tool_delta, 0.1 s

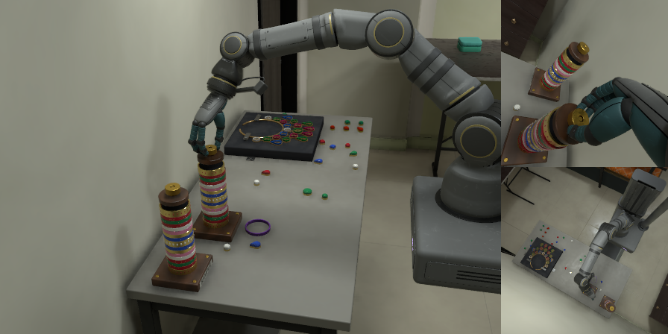R -106 497 1009, 0 100 0, -71 0 -70, 23, tips 13 23 104, 18 58 105, 3 58 105. Base. Camera 709, -2 48 88, 100 4 0

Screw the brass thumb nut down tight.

R500501499500500519485t500511497i500491498m500495499 B500500500
